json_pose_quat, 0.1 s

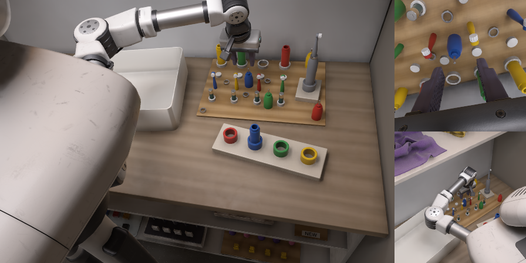R 788 -106 126, 22 2 -97, -12 99 -1, 44. Base. Camera 52 -391 800, 51 36 -78, 40 -90 -16
{"arm": {"position": [0.788, -0.106, 0.126], "rotation": [0.112, -0.061, 0.992, 0.001], "gripper": 0.044}, "base": [0.000, 0.000, 0.000]}

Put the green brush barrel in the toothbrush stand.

{"arm": {"position": [0.830, -0.086, 0.122], "rotation": [0.112, -0.074, 0.991, 0.003]}}
